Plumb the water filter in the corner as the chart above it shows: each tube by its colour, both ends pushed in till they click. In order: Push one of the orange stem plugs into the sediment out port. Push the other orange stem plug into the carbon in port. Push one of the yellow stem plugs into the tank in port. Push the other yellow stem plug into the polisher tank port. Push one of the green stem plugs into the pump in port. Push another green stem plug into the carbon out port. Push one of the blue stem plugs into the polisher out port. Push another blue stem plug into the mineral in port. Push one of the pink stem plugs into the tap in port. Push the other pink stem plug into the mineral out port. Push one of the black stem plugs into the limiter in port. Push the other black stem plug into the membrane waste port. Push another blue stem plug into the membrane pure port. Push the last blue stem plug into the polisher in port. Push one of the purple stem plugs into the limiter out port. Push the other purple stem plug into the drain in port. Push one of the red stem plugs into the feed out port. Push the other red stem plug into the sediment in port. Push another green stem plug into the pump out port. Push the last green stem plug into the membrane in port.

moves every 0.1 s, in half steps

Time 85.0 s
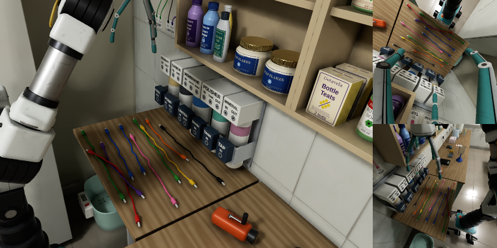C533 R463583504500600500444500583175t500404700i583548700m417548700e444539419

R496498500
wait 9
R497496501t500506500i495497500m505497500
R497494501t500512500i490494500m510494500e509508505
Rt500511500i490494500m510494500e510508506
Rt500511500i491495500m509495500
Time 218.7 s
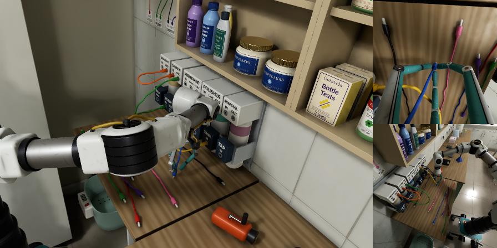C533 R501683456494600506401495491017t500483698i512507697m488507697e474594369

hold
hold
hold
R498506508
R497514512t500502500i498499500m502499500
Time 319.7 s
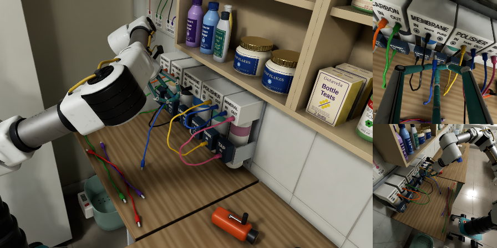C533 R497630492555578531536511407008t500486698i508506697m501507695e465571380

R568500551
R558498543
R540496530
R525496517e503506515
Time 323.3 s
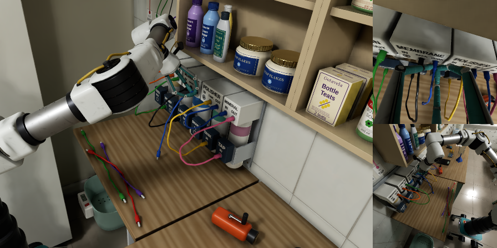C533 R512629504558577526529511405008t500488697i506508697m500508694e465573396

R491500495
hold
hold
hold
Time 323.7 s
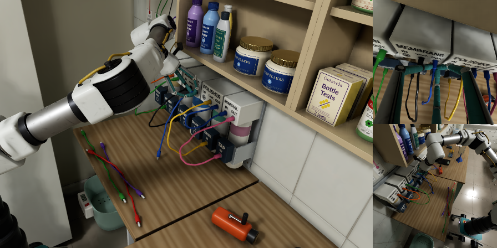C533 R512630503558577526529511405007t500487697i507507697m501508694e465573395

Ri464477478m528478482
R494496499t500523491i474483486m518483489
R492496498t500505499i494494497m498495500
R487492495t500496502i507502502m486502505
R476480486t500489502i514506502m478506505
R460468477501502503500t500486501i518508502m476507504
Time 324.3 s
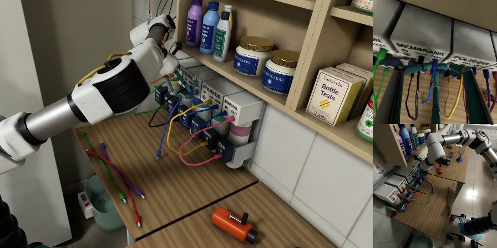C533 R511629502558577526529511405021t500482699i514509699m488510699e465572394

R435460460505508507500t500490500i510505500m486504501
R415460444509516517500t500498500i502501500m496501500e491476451
R401466436511524525500m502499500e492478447
R400468433513528530500e492482447
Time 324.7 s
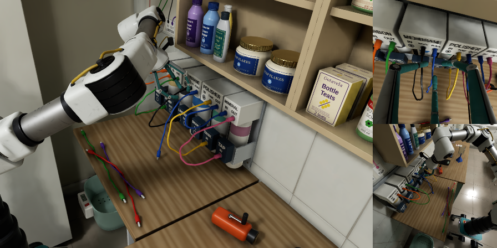C533 R499623495554580526522517404042t500473700i523513700m475514700e464568387

R404474438513532533500e494488455
R413478443513534533500
R423486449511536534500
R435496453511536534500
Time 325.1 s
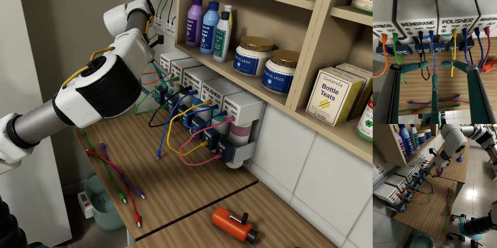C533 R485620485544586524501526404040t500473700i523513700m477513700e462566380

R450512459509536533500
R464528466509536533500
R480544470506538534500
R492556477506538534500
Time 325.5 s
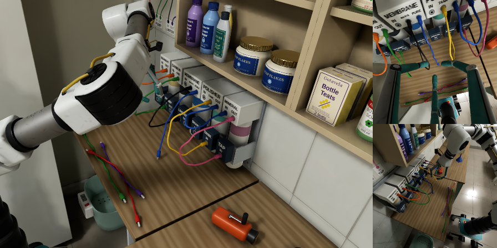C533 R477624479533592521477529407040t500473700i523513700m477513700e464569377

R504570481504538533500
R512578484504538530500e522544485
R515584486502540529500e521544487
R515584486501540531500e521546487
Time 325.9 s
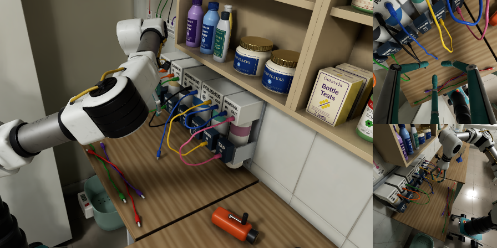C533 R478636476520596518453525415040t500473700i523513700m477513700e467575375

R517588487501540531500
R518590485499540530500
R518594485497540529500
R518594485496540528500
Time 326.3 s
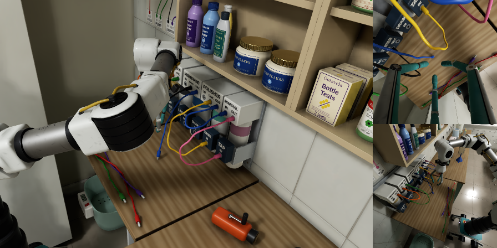C533 R481651473508599514432516428040t500473700i523513700m477513700e470583374

R520600486494540527500
R522604490494540527500
R524608502492540526500e519558523
R524608518493538524500e517554538
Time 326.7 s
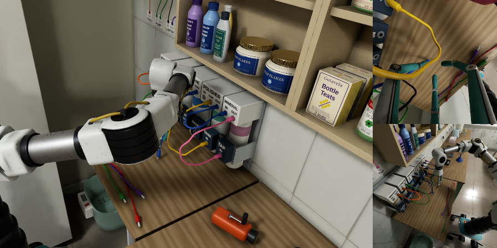C533 R483667472495599511417502445040t500473700i523513700m477513700e474592375

R521592528494528518500
R515572534496518511500
R509544524
R503524515
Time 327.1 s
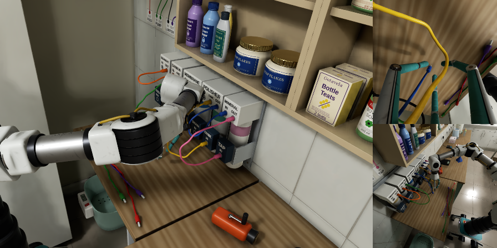C533 R486680476488599509411493456040t500473700i523513700m477513700e475598383

R499510509
hold
Rt500501500
R497498501
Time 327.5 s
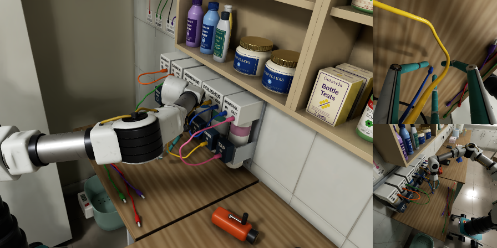C533 R487682477488599509410493456040t500474700i523513700m477513700e476598384

hold
hold
R490500510499500497500t500501500i499499500m502499500
R483502522499500495500t500509498i489494497m511494497
R482504531t500503500i498499500m502499500
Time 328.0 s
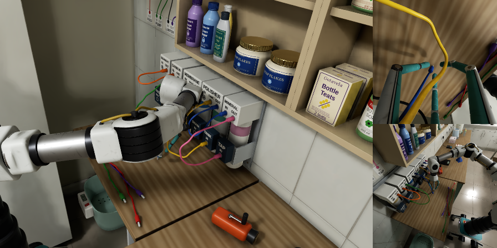C533 R485682478490599508410495456026t500480699i517510698m484509698e476598385

R485504533t500506498i493496498m507496498
R492502526t500497501i503502501m497502501
R494500518
Rt500497501
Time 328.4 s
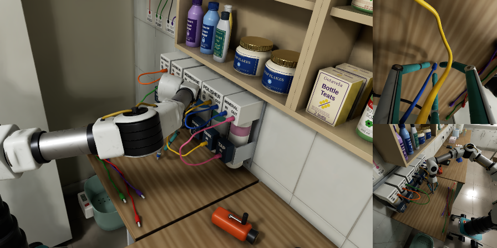C533 R485683482491599508410495456031t500478699i519511699m481511699e475598389

hold
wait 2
R494506506
R491514511t500502500i498499500m502499500
R491516511t500503499i496498499m504498499
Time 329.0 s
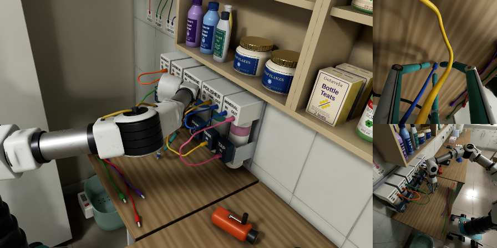C533 R484684483491599508410495456031t500478699i519511699m481511699e475599390

Rt500510497i488493496m512493496
Rt500501500i499499500m502499500
Rt500506499i493496498m507496498
Rt500498502i503502503m497501503
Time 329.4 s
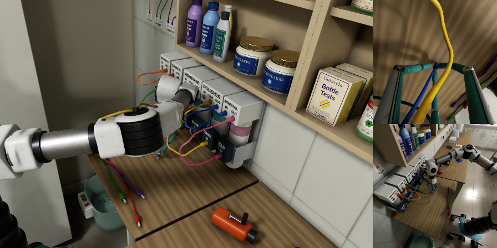C533 R484685484491599508410495456016t500484698i512507697m488507698e475599391

Rt500501501i500500502m500500502
Rt500501501i500500502m500500502
Rt500504500i496498500m504498500
Rt500504500i496498500m504498500
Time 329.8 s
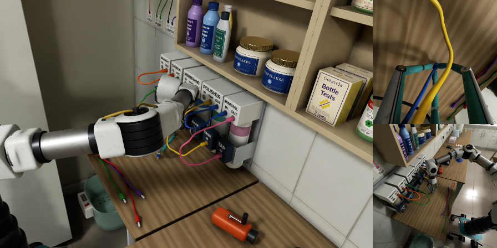C533 R484685484491599508410495456012t500487699i511506699m490506699e476599391

Rt500504500i496498500m504498500
Rt500504500i500501500m500501500
Rt500501500i498499499m503499499
Rt500508497i488493495m513493495
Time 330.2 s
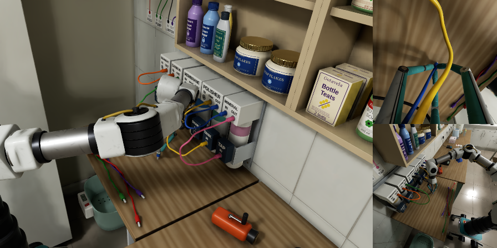C533 R484685484491599508410495456009t500490699i510506700m491506700e476599391

Rt500515494i478487491m522487490
Rt500520491i474485487m527484486
Rt500518492i477487489m525485487
Rt500518492i477486488m526485487
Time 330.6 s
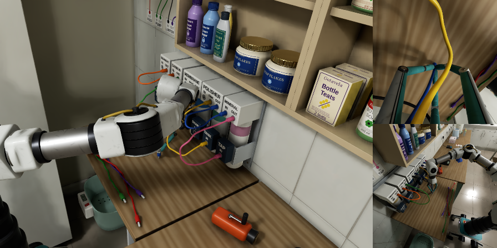C533 R484685484491599508410495456003t500491698i506504698m493505699e475599391

hold
hold
R492476498
R486450492
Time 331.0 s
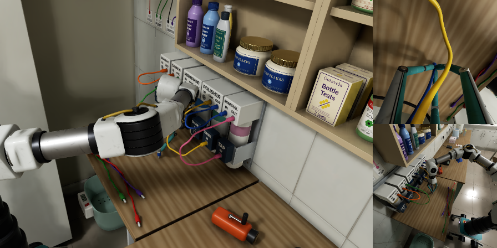C533 R483684484490599508410495456003t500491698i506503698m493504699e475599391

R472418484
R458398473
R447384467499498497500e485440461
R447380465500496496500
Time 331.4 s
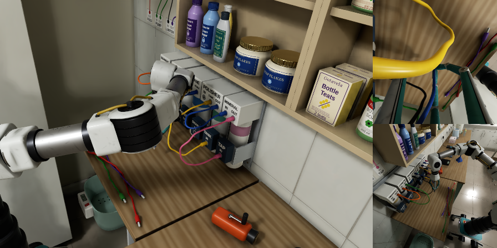C533 R478669480492599509410496456003t500491698i506503698m493505699e474592386

R453388469508490486500
R467404474513482477500
R480422479518476469500
R487432483518472464500
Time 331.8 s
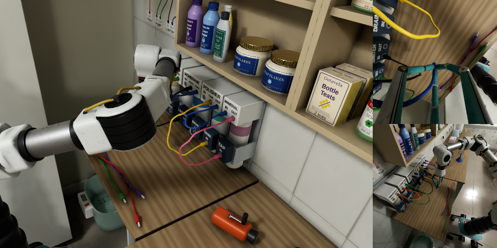C533 R474654476503599515415510448003t500491698i506503698m493505699e471584377

R493438489517472463500
R496440491518472462500
R500444493516472461500
R502446492514472460500
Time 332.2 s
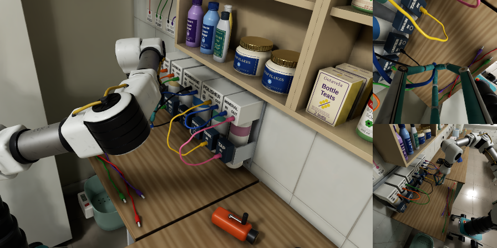C533 R475645475520594526429532438003t500491698i506503698m493505699e468579369

R501448494512472459500e481478452
R501450494511474458500
R503452495510476455500
R505454496508476454500
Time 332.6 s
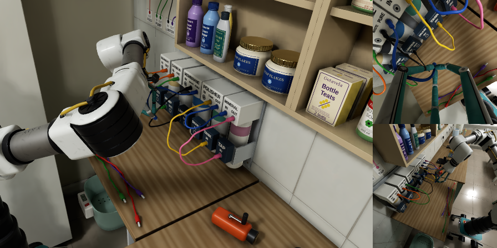C533 R477637475537586535448551432003t500491698i506503698m493505699e465576363

R506458497508476454500
R510462499506478453500
R514468499505480452500
R518472501505480452500
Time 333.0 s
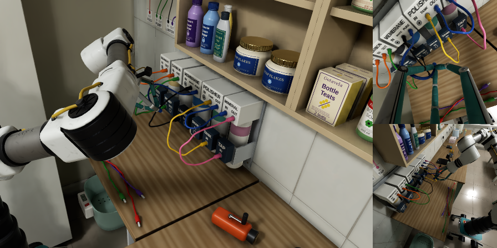C533 R480631475553573543471563428003t500491698i506503698m493505699e463574358

R520478505502482453500
R524482507502482453500
R532486509501484450500e495500488
R535490511499486449500
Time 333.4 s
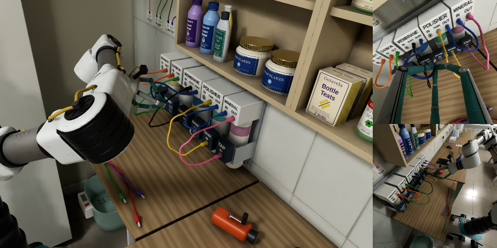C533 R486627476565557550496568427003t500491698i506503698m493505699e462574356

R539494513499488449500
R540498514497488450500
R543502518496490451500
R543504518496492454500
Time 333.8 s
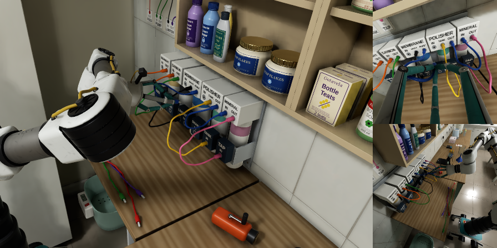C533 R494626478575539553518565426003t500491698i506503698m493505699e463574357

R537504519497494457500
R535506520497496461500
R534506522496496463500e514512529
R535508523498498464500e515514534
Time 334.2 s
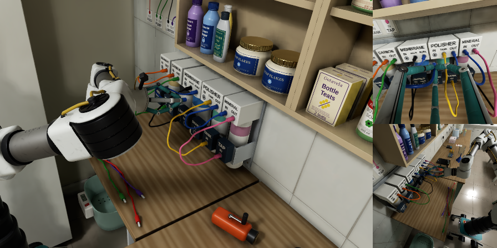C533 R500626482580524555533558426003t500491698i506503698m493505699e465576362

R538510526497498466500e515516539
R540514530497500468500e518520541
R544512532498500476500e516520537
R544512532
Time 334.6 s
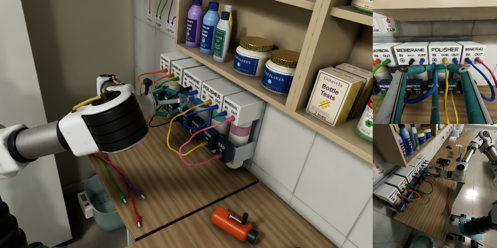C533 R508628486583512555542551425003t500491698i506503698m493505699e468578369

R533506526
R521504516
R509500508
hold
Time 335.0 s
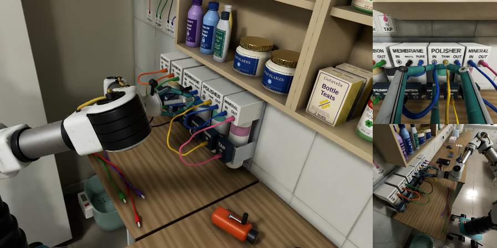C533 R512629489583510555543550425003t500491698i506503698m493505699e469580371

hold
hold
R500498507498510503500
R502496513495520504500
R506496517496520502500
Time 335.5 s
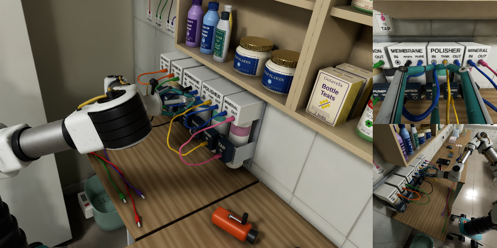C533 R512629489585511551540550423003t500491698i506503698m493505699e469579374

R508498518
R511498513
R511496509
R508496507
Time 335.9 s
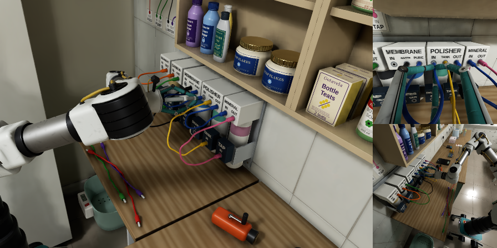C533 R514629491588512546535549420003t500492698i506503698m493505699e469579380

hold
hold
hold
hold
